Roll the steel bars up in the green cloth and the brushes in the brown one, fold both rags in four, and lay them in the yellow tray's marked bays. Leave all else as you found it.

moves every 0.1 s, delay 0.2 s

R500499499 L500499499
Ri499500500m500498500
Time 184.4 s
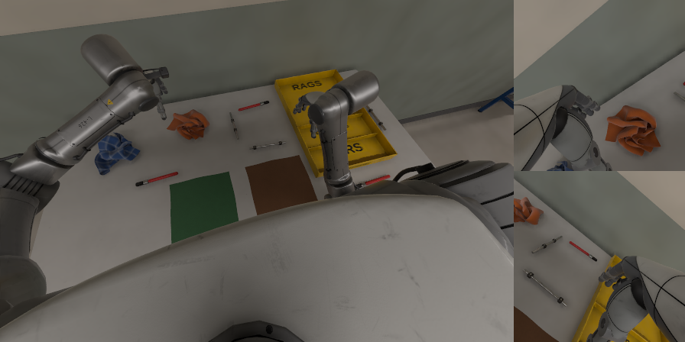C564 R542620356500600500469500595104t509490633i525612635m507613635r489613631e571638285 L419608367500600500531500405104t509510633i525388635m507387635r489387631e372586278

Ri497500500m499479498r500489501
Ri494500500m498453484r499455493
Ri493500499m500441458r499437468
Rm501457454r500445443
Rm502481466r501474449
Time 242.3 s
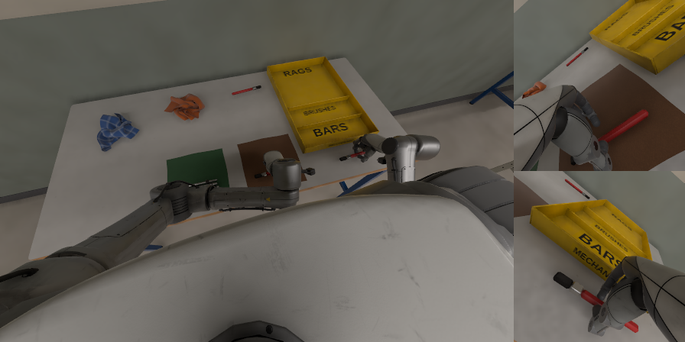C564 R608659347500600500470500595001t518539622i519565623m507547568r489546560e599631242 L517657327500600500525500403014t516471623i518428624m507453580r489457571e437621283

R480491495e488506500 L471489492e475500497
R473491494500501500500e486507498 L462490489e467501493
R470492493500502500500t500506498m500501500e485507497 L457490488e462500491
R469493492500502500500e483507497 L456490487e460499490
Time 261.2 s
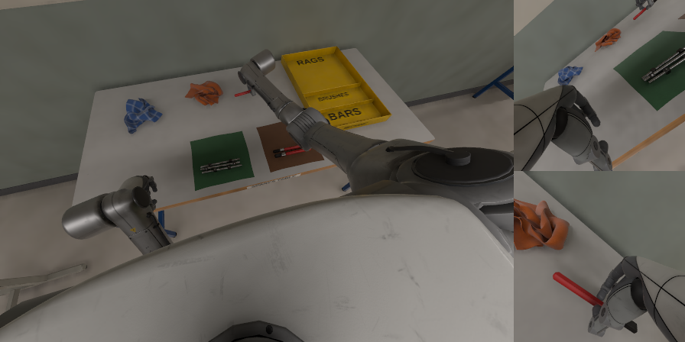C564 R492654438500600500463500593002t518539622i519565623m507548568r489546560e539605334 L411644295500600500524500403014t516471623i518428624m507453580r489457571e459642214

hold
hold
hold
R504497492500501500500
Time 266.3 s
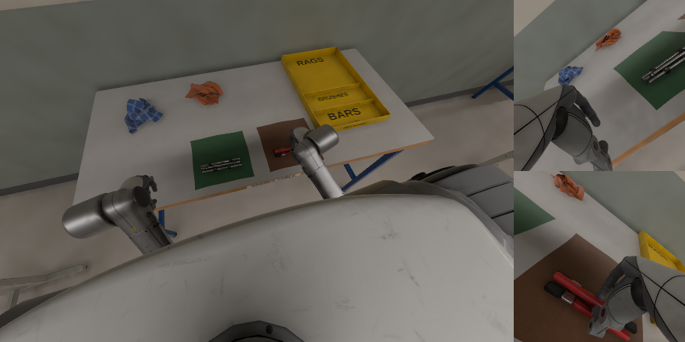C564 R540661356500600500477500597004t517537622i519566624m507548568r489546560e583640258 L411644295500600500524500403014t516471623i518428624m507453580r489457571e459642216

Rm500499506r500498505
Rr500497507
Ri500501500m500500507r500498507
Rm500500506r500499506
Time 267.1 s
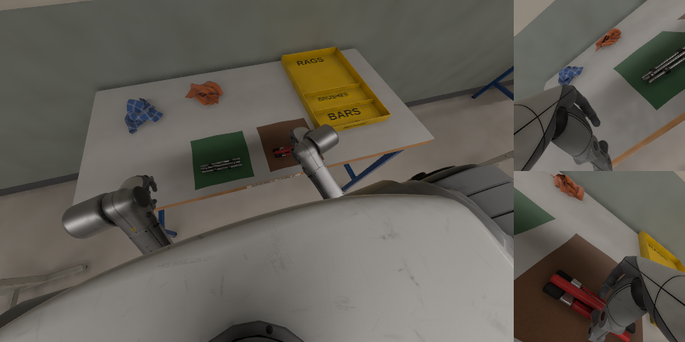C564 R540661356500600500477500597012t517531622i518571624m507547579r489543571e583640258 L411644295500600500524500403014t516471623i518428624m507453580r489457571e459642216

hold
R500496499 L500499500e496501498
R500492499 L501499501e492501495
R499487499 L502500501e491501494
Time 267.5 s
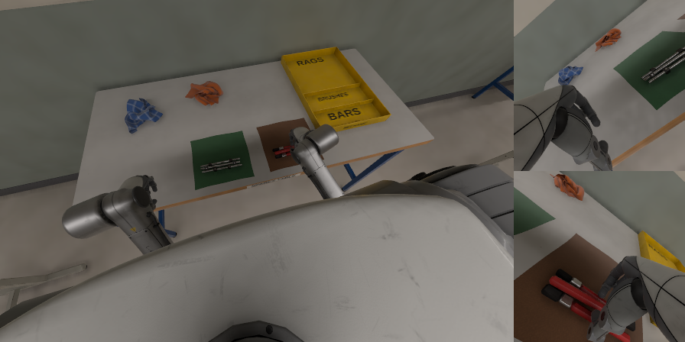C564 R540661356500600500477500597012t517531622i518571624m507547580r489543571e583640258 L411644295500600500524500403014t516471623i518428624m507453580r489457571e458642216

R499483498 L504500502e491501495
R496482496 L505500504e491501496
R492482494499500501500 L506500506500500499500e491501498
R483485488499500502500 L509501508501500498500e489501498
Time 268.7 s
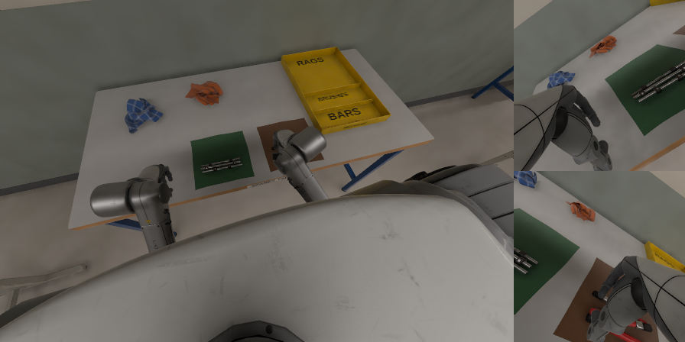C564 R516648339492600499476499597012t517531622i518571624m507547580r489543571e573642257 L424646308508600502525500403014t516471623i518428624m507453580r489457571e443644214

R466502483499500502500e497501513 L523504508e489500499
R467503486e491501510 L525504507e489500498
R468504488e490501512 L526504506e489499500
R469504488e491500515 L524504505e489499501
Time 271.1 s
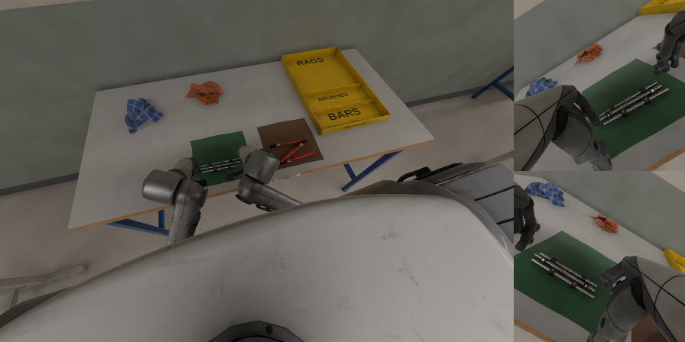C564 R486650326488599497476500597104t509490633i525611635m507611635r488609632e567643268 L445650316512599503525500403014t516471623i518428624m507453580r489457571e433643215

Lt497513510i498482511m499498521r500502514
Lt494528512i504469512m497477545r498489542
Lt494533507i506468505m499442548r497459557
Lt496527501i507482501m500444532r497433545
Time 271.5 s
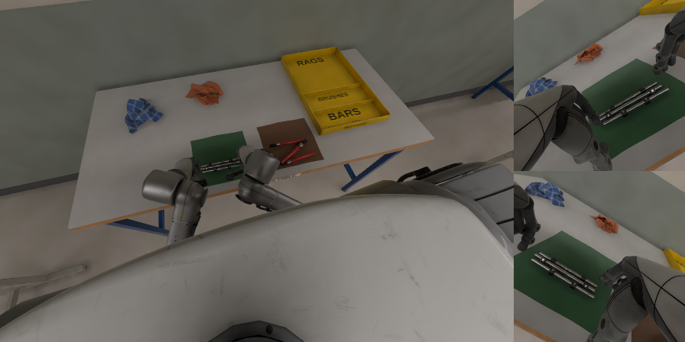C564 R486650326488599497476500597104t509490633i525611635m507612635r488613631e567643268 L445650316512599503525500403027t514478630i516416633m506453594r489459579e433643215

Li505490498m502462510r500448521
Lm502482500r503472502
Lm501491500r502487498
Lr501491498
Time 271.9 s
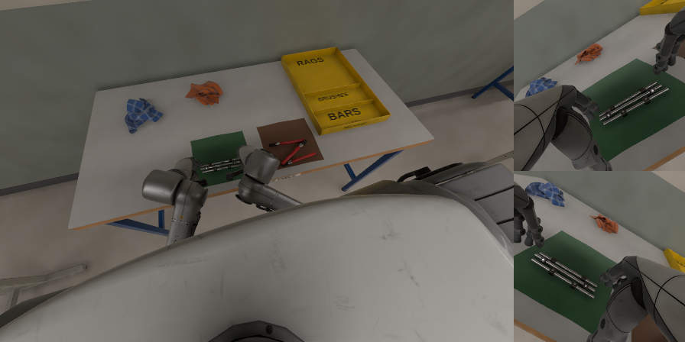C564 R486650326488599497476500597104t509490633i525611635m507612635r488613631e567643268 L445650316512599503525500403100t509509633i524390636m506395635r487397634e433643215

Lm500498500
hold
hold
Rt500502501i500501500r500499500 Lt500499500m500501500
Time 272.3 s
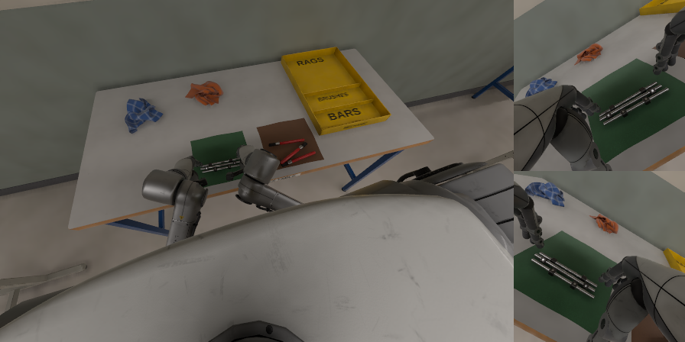C564 R486650326488599497476500597104t509490633i525611635m507612635r488613631e567643268 L445650316512599503525500403104t509510633i525391636m507388635r488387632e433643215

Rt501505501i500497500m500496500r500496500 Lt501494500i500500499m500504500r500504500e494499500
R500500500t501509501i500494501m500493500r500492500 L501500500t501491500i500503499m500508500r500507500e489499501
R500501500t502510500i500491500m500490500r500490500 L500501500t502489500i500506499m500510500r500510500e487499501
R500502499t501507500i500490500m500489500r500489500 L500502500t502489500i500506498m500511500r500510500e488499500
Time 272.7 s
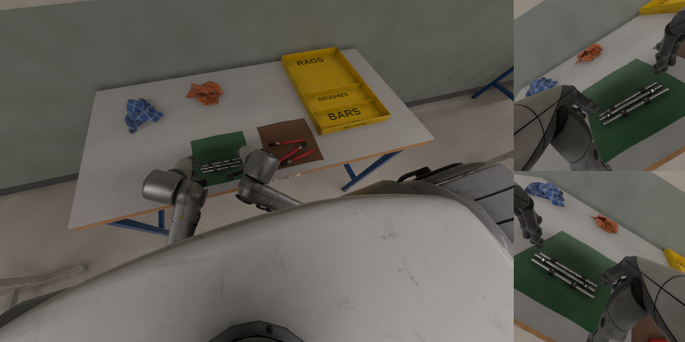C564 R486651326488599497476500597101t509493634i525609635m507610635r488610631e567643268 L445651316511599503525500403098t509506633i524393637m506390635r488389631e430643215

R500502499i500490500m500489500r500489500 L501502499t502489500i500507499m500511500r500511500e492499499
R500502499t500502499i500490500m500489500r500489500 L501502499t502489501i500508500m500511500r500511500
R500502499t501506500i500490500m500489500r500489500 L501502499t502489500i500510500m500511500r500511500
R500502499t501509500i500490500m500489500r500489500 L500502500t502489500i500511500m500511500r500511500
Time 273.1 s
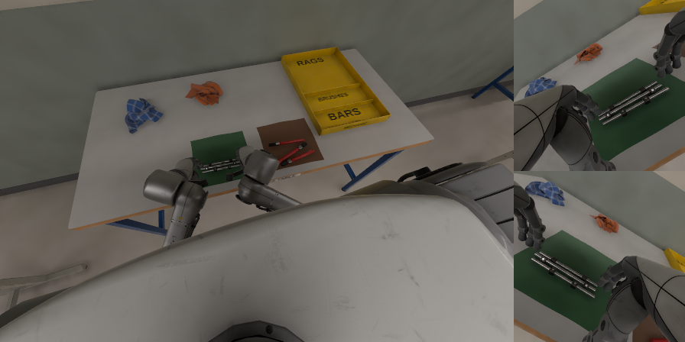C564 R486652326488599497476500597079t511502634i524597636m507597635r488597631e567643268 L445652316512599503525500403074t512492633i524401635m506404635r489402631e427643215

R500502499t502509500i500490500m500489500r500489500 L500502500t502490500i500511500m500511500r500511500
R500502499t502509500i500489500m500489500r500489500 L500502500t501491500i500511500m500511500r500511500
R500502499t502510500i500489500m500489500r500489500 L501502499t501492500i500511500m500511500r500511500
R500502500t502510500i500489500m500495500r500495500 L501502499t501492500i500511500m500505500r500505500
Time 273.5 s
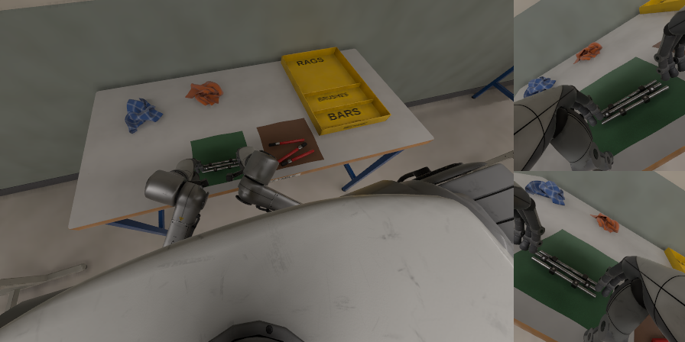C564 R486653326488599497476500597057t512511634i524584636m507583635r488583631e568643267 L445653316512599503525500403047t514480634i524415635m506417635r489416632e427643215

R499502500t502510500i500494500m500495500r500495500 L501502499t500499500i500504500m500505500r500505500
R499502499t502510500i500496500m500496500 L501502500t500499500i500504500m500503500r500504500
R500502499t500504499i500496499m500497499 L501502500t500498500i500503500
R500502499t501516496i499489497m500493498 L501502500t500493499i500504499m500501499
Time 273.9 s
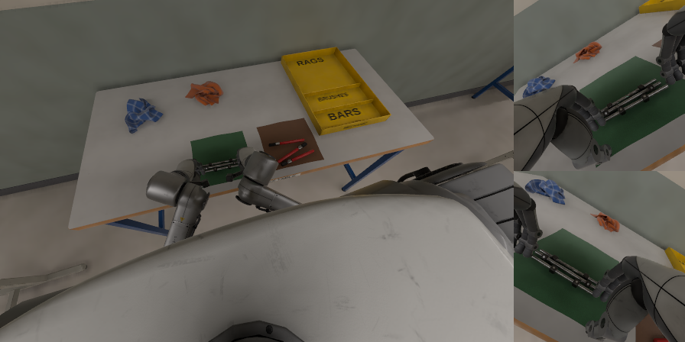C564 R486654326488599497476500597035t514523634i524573636m507575636r489574631e568643267 L445654316512599503525500403031t515473634i524425635m506426635r489425632e427643214

R500502499t500501500i501500500m500499500 L501502499t500501500i501500500m500501500
R500502499t499500500i500501500 L501502499t500500501i501500500
R500502499t500507499i500498500m500499500 L500502499t500494499i500504500m500502500
R500502500t500499501i500503500m500501500 L500502500t500501500i500500501m500500501
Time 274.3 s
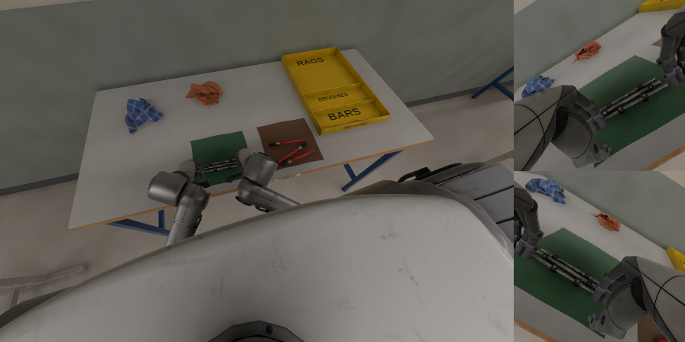C564 R485655326488599497476500597020t516532633i524567635m507570635r489573631e568643266 L446655316512599503525500403026t515470633i525428635m506428635r489428631e428643213

R500502500 L500502500t500501500
R500503500 L501502500t499503501i500498500m500499500
R500503499 L501502499
R500502499 L501502499
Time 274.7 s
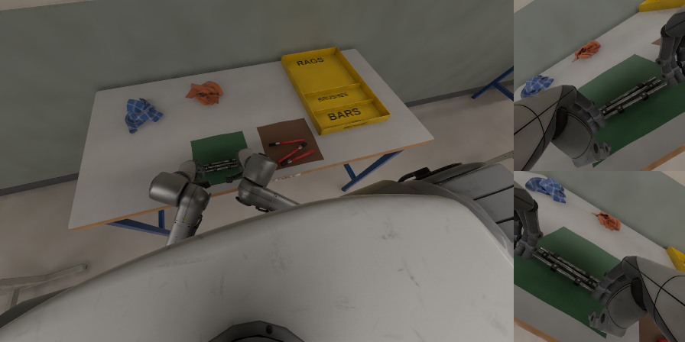C564 R485656327488599497476500597024t515531634i525571635m507571635r489573631e568643266 L446656317512599503525500403026t515471634i525428636m506428636r489428631e428643213

R500502499 L501502499
R500502499 L501502499
R500502499 L501502500
L501502500
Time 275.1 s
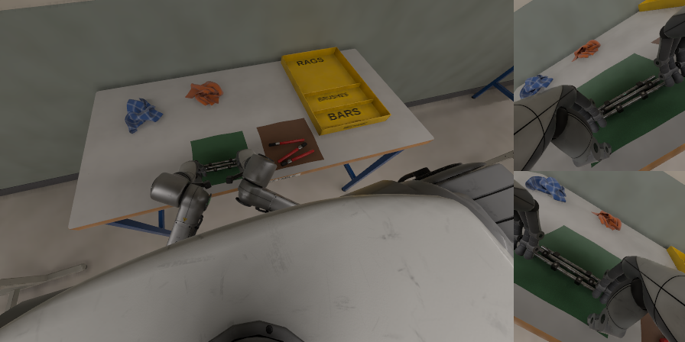C564 R485658326488599497476500597026t515530634i525572635m507571635r489573631e569643266 L446657317512599503525500403026t515470634i525429635m506428635r489428631e428643213

R499501500
L500501499
R500500499
hold
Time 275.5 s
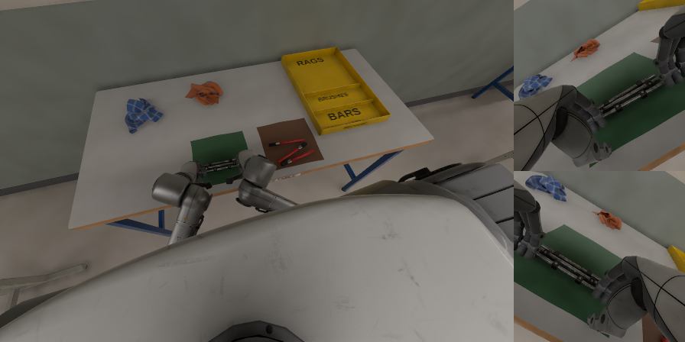C564 R485658327488599497476500597026t515530634i525572635m507571635r489573631e569643266 L446658317512599503525500403026t515470634i525429635m506428635r489428631e428643212

hold
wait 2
R500501500 L500500499
R501502500501500499500 L500502500501500501500
R501503500 L500503500
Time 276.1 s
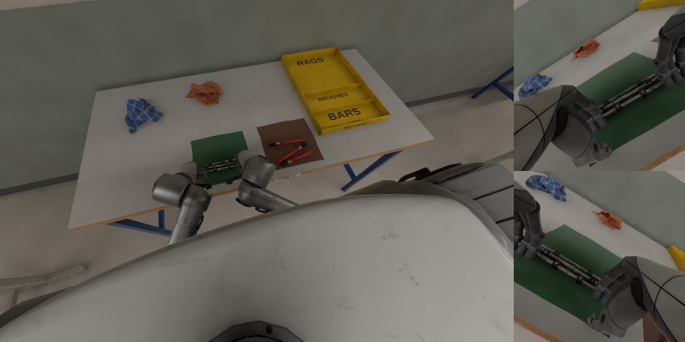C564 R485659327488599497476500597026t515530634i525572635m507571635r489573631e569643265 L446659317512599503525500403026t515470634i525429635m506428635r489428631e428643212

R501504500501500498500 L500504500500500502500
R501504500501500498500 L499504500500500502500
R501503500 L499504500500500502500
R501504501502500499500 L499504499
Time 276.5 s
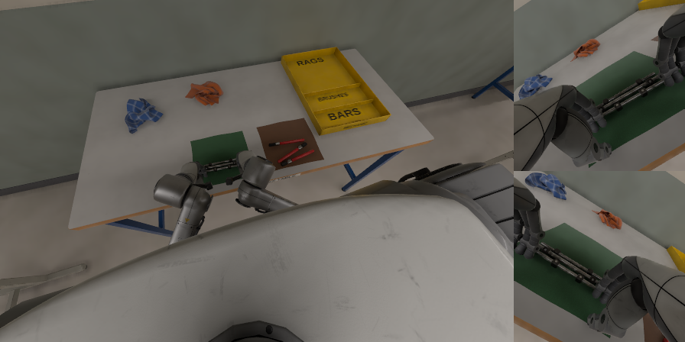C564 R485660327490600498476499597026t515530634i525572635m507571635r489573631e569643266 L446660317509600503525501403026t515470634i525429635m506428635r489428631e428643212

R501504501 L500503500500500502500
R501503500501500499500 L500503500
R501502500501500499500 L500502500
L499502499
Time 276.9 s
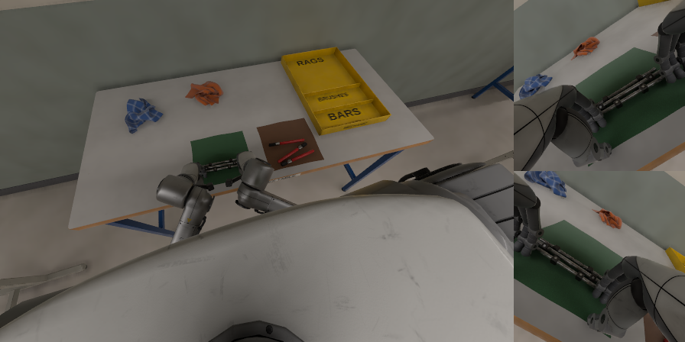C564 R485662328492600500476498597026t515530634i525572635m507571635r489573631e569642265 L445662317507600503524501403026t515470634i525429635m506428635r489428631e428643212

R500501500 L499502500501500501500
hold
hold
hold
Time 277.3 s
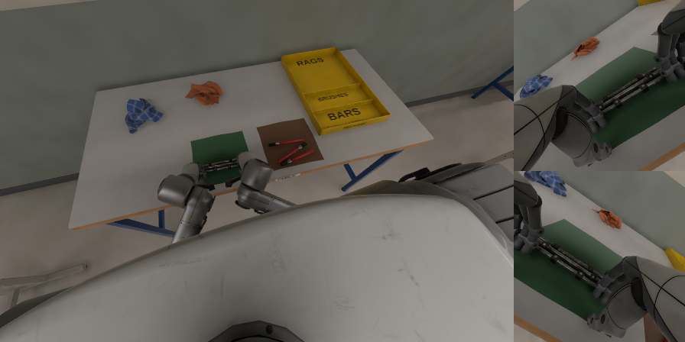C564 R485662328492600501476497597026t515530634i525572635m507571635r489573631e569643266 L445662318506600504524502403026t515471634i525429635m506428635r489428631e428643212

R500501501t501504500i500498500m500497500r500497500 L499502500500500500500t501496500i500503500m500503500r500504500
R500501502t501505500i500497500m500496500r500495500 L499502501t501494500i500504500m500504500r500505500
R500501503i500497500m500496500 L499502503i500504500m500504500r500505500
R500501503t501504500i500497500m500496500r500495500 L499502503t501495500i500504500m500504500r500506500
R499501503t501504500i500496500m500496500r500495500 L499502503t501495500i500504500m500504500r500505500
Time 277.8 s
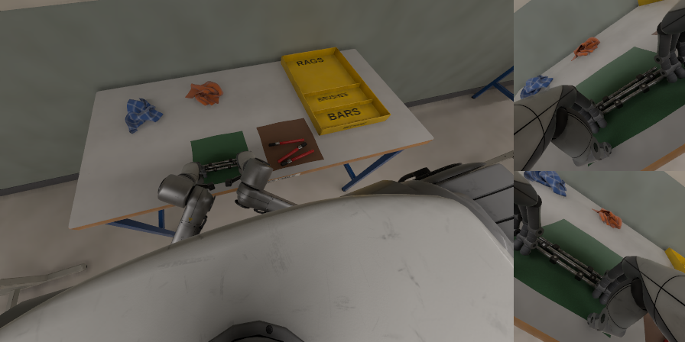C564 R485662329492600501476497597020t516533634i525570635m507568635r489569631e569642266 L445662318506600503524502403020t516468634i525431635m506431635r489432632e428643213

R499501502m500496500r500495500 L499502502i500504500m500504500r500506500
R499501502t501504500i500496500m500495500r500495500 L500502502t501495500i500504500m500505500r500506500
R500501502t501504500i500496500m500495500r500495500 L500502502t501495500i500505500m500505500r500506500
Rm500495500r500495500 Lt501495500i500505500m500505500r500506500
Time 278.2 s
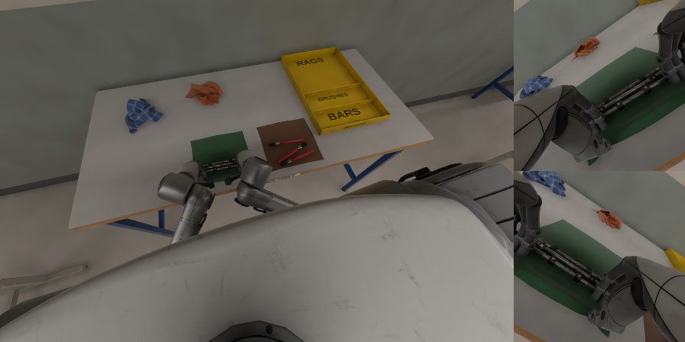C564 R485662330492600501476497597012t516537634i525566635m507564635r489563631e568642267 L444662320506600503524502403011t516463634i525436635m506436635r489438632e427643214

Rt501504500i500496500m500495500r500495500 Lt501495500i500505500m500505500r500506500
Rt501504500i500496500m500495500r500495500 L500502500t501494500i500505500m500505500r500506500
R500501499t501505500i500496500m500495500r500495500 Lt500498500i500506500m500505500
Rt501505500i500496500m500494500r500495500 Lt500499499i500506499m500506499
